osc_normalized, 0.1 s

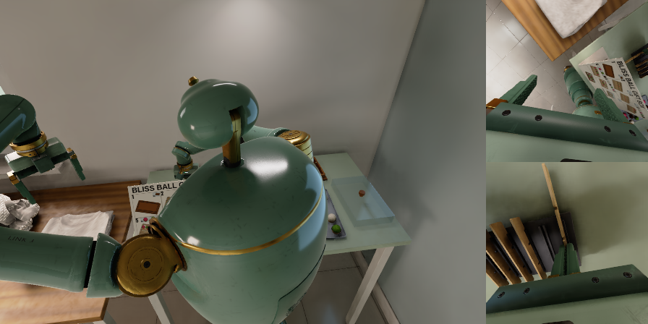R 561 -183 34, 1 0 -100, 64 77 0, 2. L 425 277 433, 0 0 -100, 0 -100 0, 110. Base. Camera -295 303 891, 56 -56 -61, -72 -69 -3

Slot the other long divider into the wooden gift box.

[0.003, -0.004, 0.054, 0.000, 0.000, 0.000, 1.00, 0.000, 0.000, 0.000, 0.000, 0.000, 0.000, -1.00, 0.000, 0.000, 0.000]
